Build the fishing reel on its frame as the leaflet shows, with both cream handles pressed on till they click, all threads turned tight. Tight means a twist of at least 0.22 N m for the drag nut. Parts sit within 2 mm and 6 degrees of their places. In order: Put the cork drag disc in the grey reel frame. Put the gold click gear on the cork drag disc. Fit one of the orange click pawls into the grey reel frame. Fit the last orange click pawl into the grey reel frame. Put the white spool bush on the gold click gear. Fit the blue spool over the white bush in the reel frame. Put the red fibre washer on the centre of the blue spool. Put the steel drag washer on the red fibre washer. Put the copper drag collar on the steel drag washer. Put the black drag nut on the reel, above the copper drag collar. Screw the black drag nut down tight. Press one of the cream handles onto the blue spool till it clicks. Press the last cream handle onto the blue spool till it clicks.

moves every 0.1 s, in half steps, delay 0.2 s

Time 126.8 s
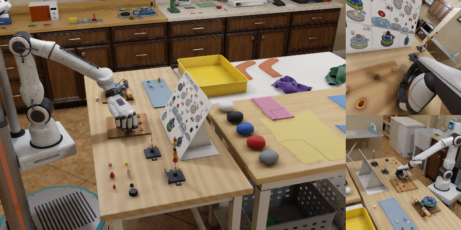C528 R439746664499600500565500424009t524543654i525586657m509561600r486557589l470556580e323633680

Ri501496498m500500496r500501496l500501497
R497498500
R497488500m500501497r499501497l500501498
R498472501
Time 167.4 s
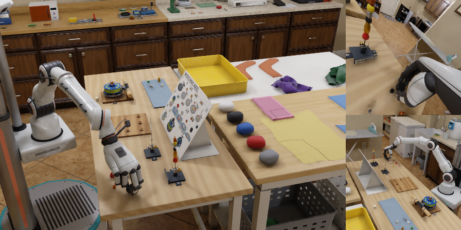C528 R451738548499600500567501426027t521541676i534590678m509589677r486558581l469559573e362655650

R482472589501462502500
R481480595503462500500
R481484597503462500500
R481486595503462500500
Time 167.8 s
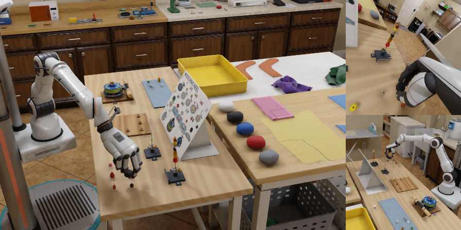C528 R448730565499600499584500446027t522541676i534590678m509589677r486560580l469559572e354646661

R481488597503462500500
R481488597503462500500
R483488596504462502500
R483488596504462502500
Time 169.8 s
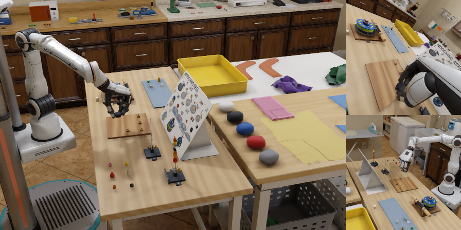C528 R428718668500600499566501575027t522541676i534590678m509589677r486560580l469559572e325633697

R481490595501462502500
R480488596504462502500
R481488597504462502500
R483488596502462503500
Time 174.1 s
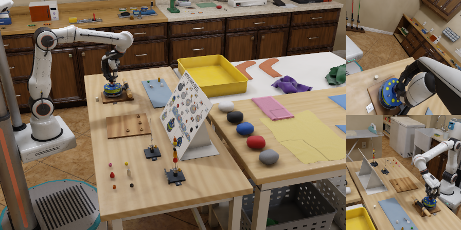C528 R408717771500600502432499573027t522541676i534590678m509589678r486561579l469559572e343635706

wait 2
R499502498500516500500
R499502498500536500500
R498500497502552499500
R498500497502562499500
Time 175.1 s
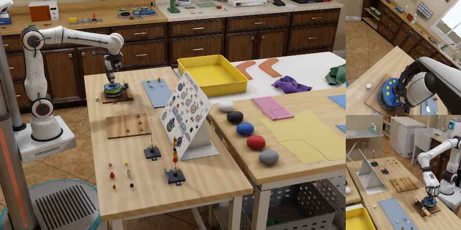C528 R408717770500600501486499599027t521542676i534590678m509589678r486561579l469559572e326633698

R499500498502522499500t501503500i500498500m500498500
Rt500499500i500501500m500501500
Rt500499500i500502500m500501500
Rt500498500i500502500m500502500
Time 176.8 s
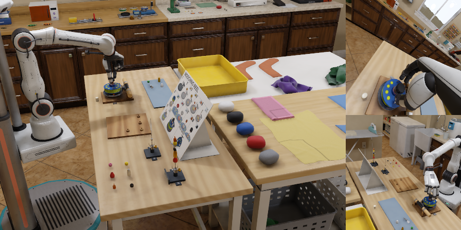C528 R408717773501600501503499600051t521530677i533602678m509603678r486556592l470556584e321633695

Rt501506499
Rt501508499
Rt501510499
Rt501511499
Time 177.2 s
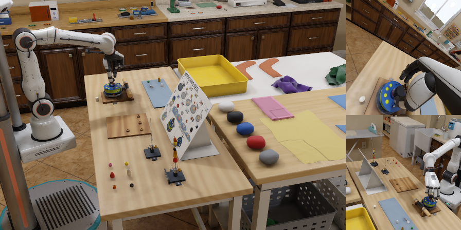C528 R408717774501600501503499600056t521525677i533602678m509603678r486557594l470556585e322633695

R500500503t501512499
Rt501513499
R492500503t501514498
R486500505t501515498
R483500510
R482500513t504516498
R485500516t504518498
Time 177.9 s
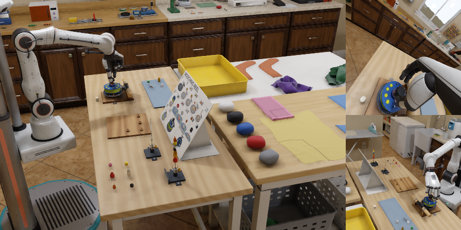C528 R407717774501600500503500600056t519526677i533602678m509603678r486557594l470556585e320633695

R489498518t503519497
R495498519t500519497
R499498518t496516497
R503500518t494508498
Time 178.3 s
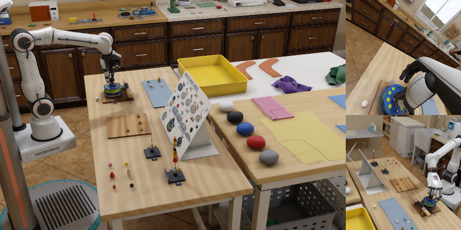C528 R404718777501600500504500600048t527533677i533602678m509603678r486557594l470556585e320633694

R505500516t493502499
R508500514t493497500
R511498512t493493501
R513500508t494490502
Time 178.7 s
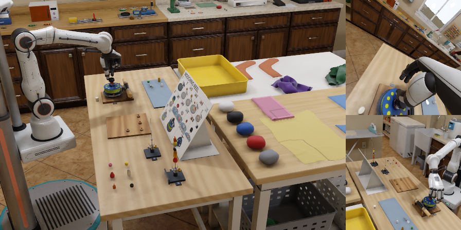C528 R404718781501600500504499600036t524545674i533602678m509603678r486557594l470556585e322633695

R515500506t495488502
R517500502t495487502
R519502498t495485502
R521502494t495484502
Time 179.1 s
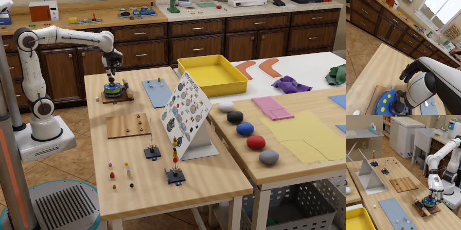C528 R406717784501600501504499600040t522541675i533602678m509603678r486557594l470556585e324633697

R521502491t495482502
R518504487t495481502
R517504482t496479502
R511504479500500500500t498478502
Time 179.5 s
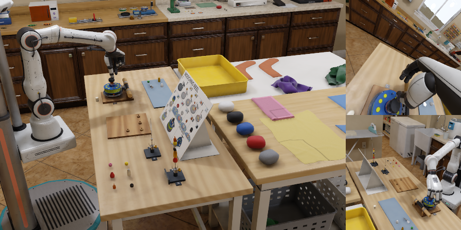C528 R410717784501600501504499600042t520540675i533602678m509603678r486557594l470556585e327633698

R507504477t502478502
R503504478t506483502
R500502480t509490501
R497500480t509498501
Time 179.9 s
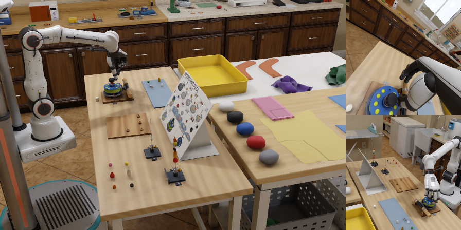C528 R413717781501600500503500600059t513522677i533602678m509603678r486557594l470556585e328633699

R495500481t508504500
R492500483t506508500
R489498486t505510499
R488498487t504511499
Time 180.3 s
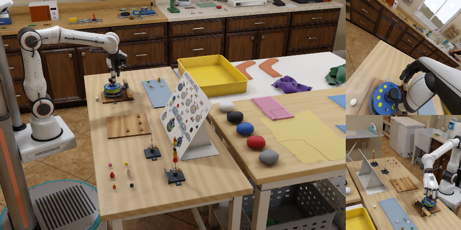C528 R413718777501600501503499600064t521517678i533602678m509603678r486557594l470556585e326633698

R486498491t503511499
R484500495t503511499
R480498497t503511499
R481498502t503512499
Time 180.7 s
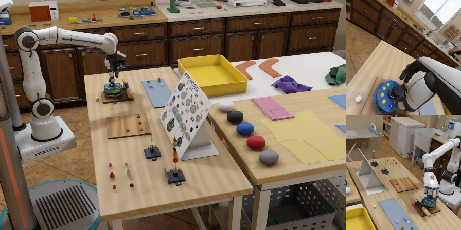C528 R410718775501600501503499600057t522524677i533602678m509603678r486557594l470556585e323633696

R481498505t503513499
R483498508t503514499
R484498512t503514499
R486498515t501515498
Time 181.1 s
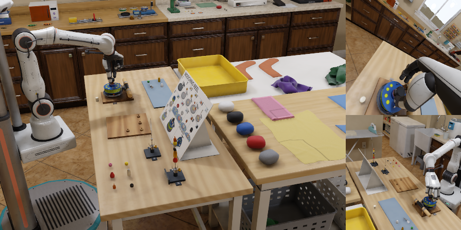C528 R407718775501600501504499600055t523526677i533602678m509603678r486557594l470556585e320633695

R490500517t499514498
R496500518t496513498
R499498518t494510498
R502498516t493506499
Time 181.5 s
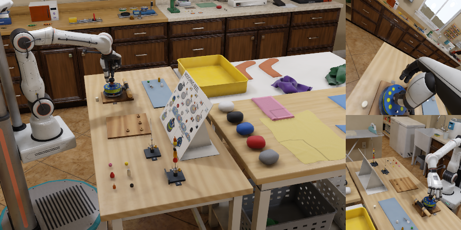C528 R404718777501600500504500600047t528534677i533602678m509603678r486557594l470556585e320633694

R506498515t492503499
R511498514t492499500
R512500513t491496500
R514500509t491494500
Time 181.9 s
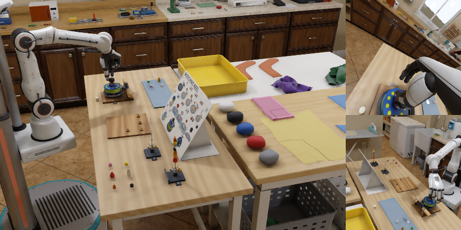C528 R404718781500600500504500600040t526541675i533602678m509603678r486557594l470556585e322633695

R518500507t491492501
R521500504t492490501
R522502499t492487501
R521502494t493486501
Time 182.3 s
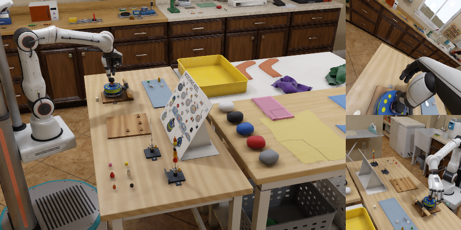C528 R406718784500600500504500600040t522541675i533602678m509603678r486557594l470556585e324633697

R521502491t494483502
R519504488t496482502
R515504484t499481502
R513504480t502480502
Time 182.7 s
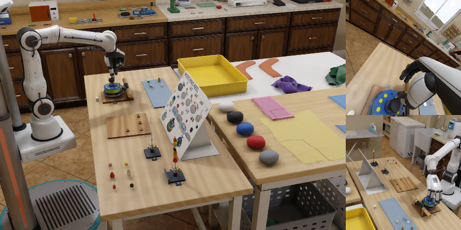C528 R410717784501600500504500600042t516539675i533602678m509603678r486557594l470556585e327633698

R507504480t505481502
R503502480t508485502
R500500480t510492502
R498500481t510498501
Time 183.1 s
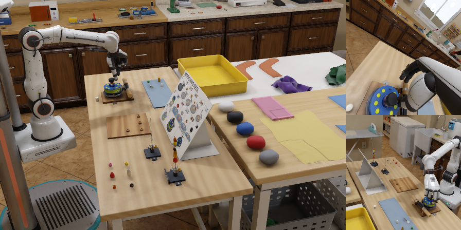C528 R413718781501600501503499600058t513523676i533602678m509603678r486557594l470556585e328633699

R494500482t509503501
R492500483t508507500
R489498486t506510500
R486498488t505510499
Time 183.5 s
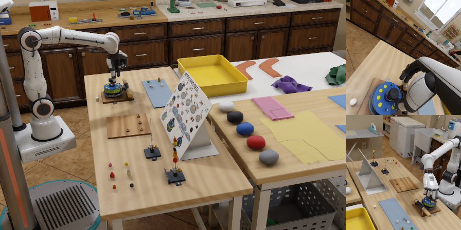C528 R413718777501600501503499600063t521518678i533602678m509603678r486557594l470556585e326633698

R484498489t505511499
R482498493t504511499
R483498498t504511499
R488498501t503512498
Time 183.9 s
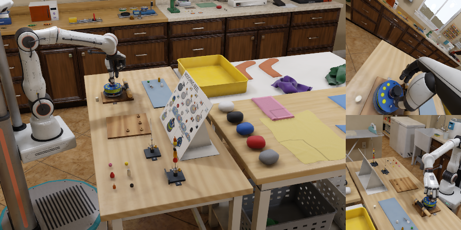C528 R410718775501600501503499600057t522524677i533602678m509603678r486557594l470556585e323633696

R494498502t503513498
Rt503513498
Rt503514498
Rt502514498
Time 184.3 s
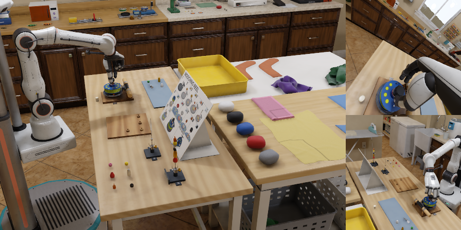C528 R409718774501600501503499600055t523526677i533602678m509603678r486557594l470556585e322633696

Rt502515498
Rt502516498
R492496506t502517498
R484496509t502517497
R481496512t503518497
R482496513t503519497
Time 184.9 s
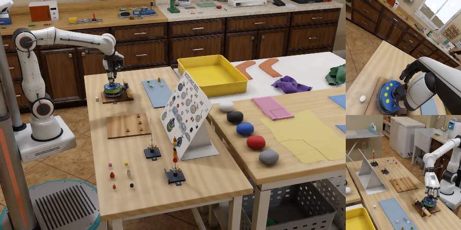C528 R407718774501600500504500600055t521527677i533602678m509603678r486557594l470556585e321633695

R486496518t502520497
R492496519t498518497
R497496520t495514497
R500498517t493507498
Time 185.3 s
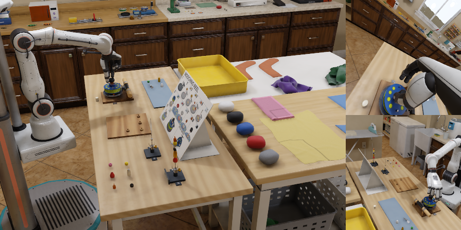C528 R404718777501600500504499600042t528539676i533602678m509603678r486557594l470556585e319633694

R502498516t492501499
R506498515t492497500
R510500513t492493501
R511500512t492491501
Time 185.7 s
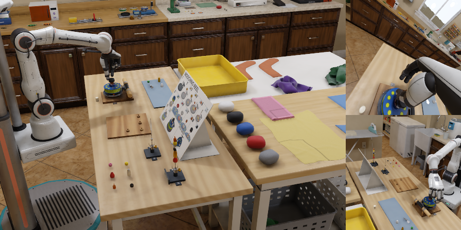C528 R403718781501600500504500600036t524545674i533602678m509603678r486557594l470556585e321633695

R514500509t493489502
R518500507t493488502
R520500503t493486502
R522502499t493485502
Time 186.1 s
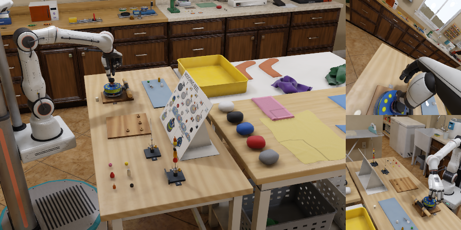C528 R406718784500600500504500600040t523541675i533602678m509603678r486557594l470556585e324633696

R522502496t493484502
R521504491t493482502
R519504485t494481502
R517504482t496479502
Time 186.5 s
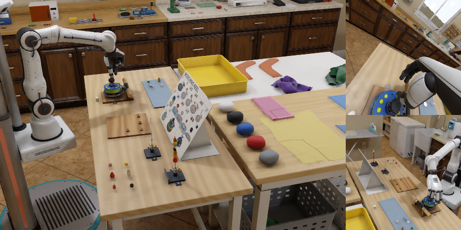C528 R409717785501600500504500600042t519539675i533602678m509603678r486557594l470556585e327633698

R513504480t500479502
R507504480t504480501
R503502480t508487501
R500500480t510494501
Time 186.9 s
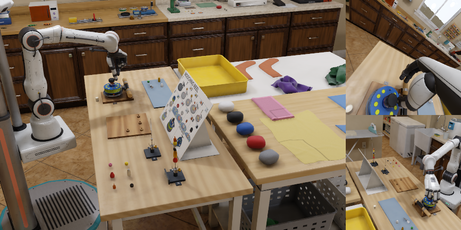C528 R413718782501600500503499600058t512523677i533602678m509603678r486557594l470556585e328633699

R498500481t510500501
R495500484t508505500
R492500483t506508500
R491498484t506510499
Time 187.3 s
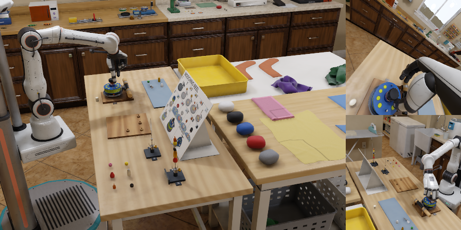C528 R413718778501600501503499600064t520517677i533602678m509603678r486557594l470556585e326633698

R488498487t506510499
R484498492t505510499
R481498495t505510499
R480498497t505511499
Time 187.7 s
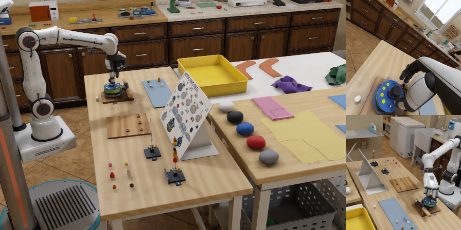C528 R411718775501600501503499600057t521524677i533602678m509603678r486557594l470556585e324633697

R481496502t505512499
R482498506t504513499
R483498508t502514499
R486498511t501514499
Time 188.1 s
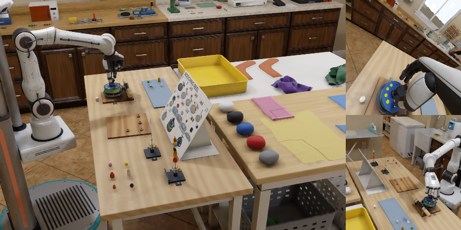C528 R407718775501600501504499600056t524525677i533602678m509603678r486557594l470556585e321633695

R488498514t499514499
R490498517t497513498
R496498518t495512498
R499498518t494509498
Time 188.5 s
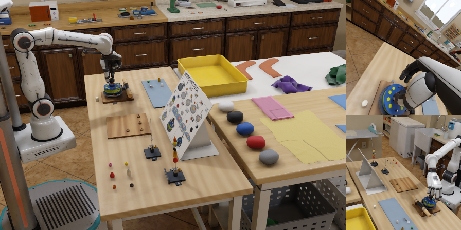C528 R404718777501600500504500600049t528532677i533602678m509603678r486557594l470556585e319633694

R503498518t492506499
R506498515t492503499
R511498514t491499500
R512500513t491496500
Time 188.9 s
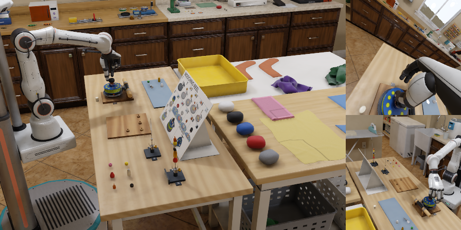C528 R403718781500600500504500600041t526541676i533602678m509603678r486557594l470556585e321633695

R516500511t491494500
R518500507t491491500
R520500503t492489501
R522500499t493487501
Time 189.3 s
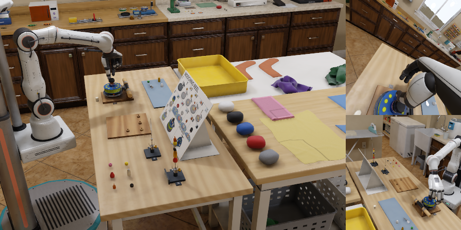C528 R405718784500600500504500600040t522541675i533602678m509603678r486557594l470556585e324633697

R522502496t494485502
R521502491t495483502
R518504487t496482502
R515504484t499481502
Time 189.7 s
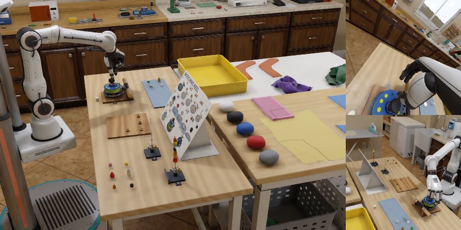C528 R409718784501600500504499600042t517539675i533602678m509603678r486557594l470556585e327633698

R511504482t501480502
R508504481t505481502
R504502479t508485502
R501500479t510491502
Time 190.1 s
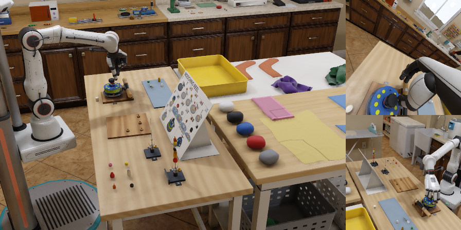C528 R413718782501600501503499600055t512526676i533602678m509603678r486557594l470556585e328633699

R498500481t511497501
R495500484t510502501
R491500484t507506500
R489498486t505509500
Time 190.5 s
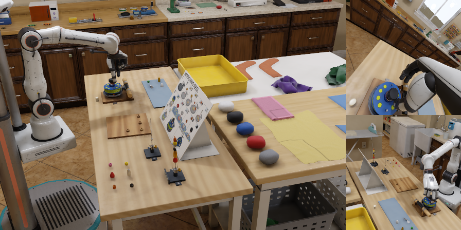C528 R413718778501600501503499600064t521517678i533602678m509603678r486557594l470556585e327633698

R486498488t505510499
R486498491t504511499
R482498493t504511499
R482498496t504511499
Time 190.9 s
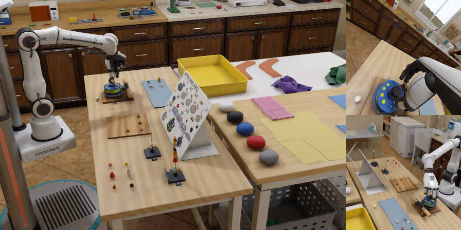C528 R411719775501600501503499600058t522523677i533602678m509603678r486557594l470556585e324633697

Rt503512499
R494498502t503512499
Rt502513498
Rt502514498
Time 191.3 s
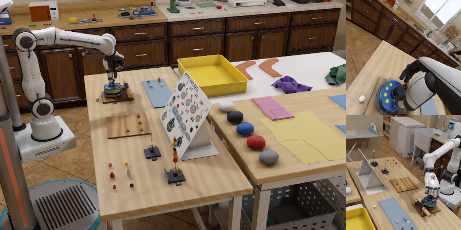C528 R409719774501600501503499600055t523526677i533602678m509603678r486557594l470556585e322633696

Rt502514498
Rt502515498
Rt501515497
R492498506t501516497
R486498508t501517497
R481498512
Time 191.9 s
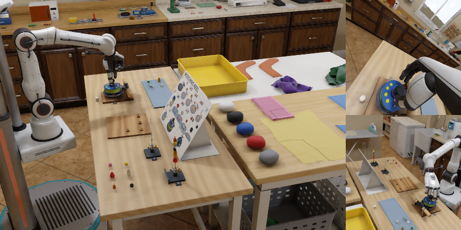C528 R408719774501600500504500600054t521527677i533602678m509603678r486557594l470556585e321633695

R484496515t503518497
R486496518t502519497
R492498519
R497498520t496515497
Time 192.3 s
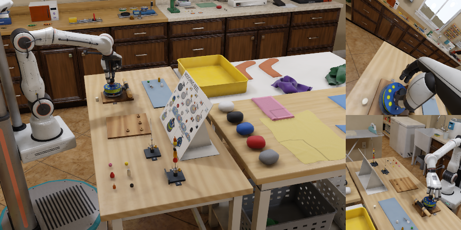C528 R404719776501600500504500600050t527531677i533602678m509603678r486557594l470556585e320633694

R502498519t494510498
R503498518t492506499
R505498516t492498500
R509498516t492494501
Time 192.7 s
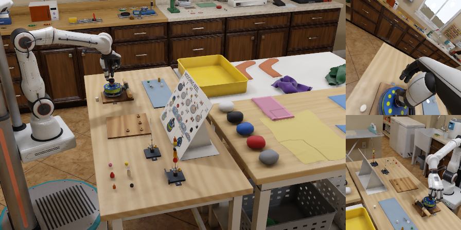C528 R403719780501600500504500600035t526546674i533602678m509603678r486557594l470556585e320633695

R511500512t493491501
R514500509t494489502
R518500507t494487502
R520502503t494486502
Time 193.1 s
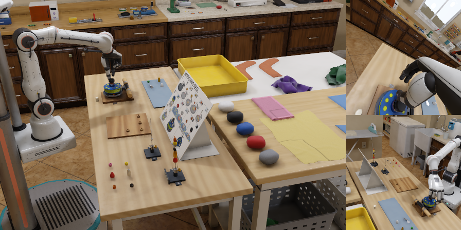C528 R405718783500600500504500600039t522542675i533602678m509603678r486557594l470556585e323633696

R522502499t494485502
R521502494t495483502
R521504491t495482502
R520504487t494480502
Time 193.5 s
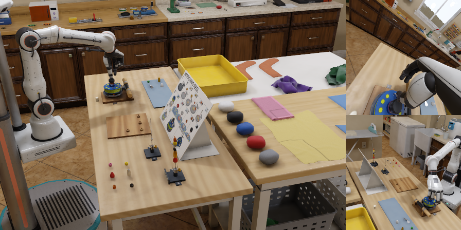C528 R408718784500600500504500600041t522540675i533602678m509603678r486557594l470556585e326633698

R520504483t494478502
R517504480t494476502
R513506475t495474502
R508506474t497472502
